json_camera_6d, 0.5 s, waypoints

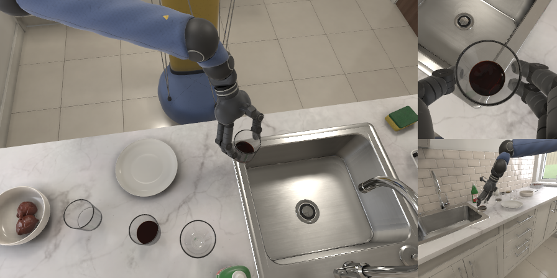R 109 12 824, 33 75 58, -76 57 -30, 68, tips 0 -47 176, 15 45 178, -15 43 178. Camera 1772, 3 -43 -90
{"arm": {"position": [0.109, 0.012, 0.824], "rotation": [0.557, 0.343, -0.756, -0.762, 0.572, -0.303], "gripper": 0.068, "thumb": [0.000, -0.047, 0.176], "index": [0.015, 0.045, 0.178], "middle": [-0.015, 0.043, 0.178]}}

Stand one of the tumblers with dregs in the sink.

{"arm": {"position": [0.293, 0.075, 0.866], "rotation": [0.652, 0.259, -0.713, -0.648, 0.678, -0.346], "gripper": 0.054, "thumb": [0.000, -0.025, 0.172], "index": [0.015, 0.027, 0.175], "middle": [-0.015, 0.027, 0.175]}}
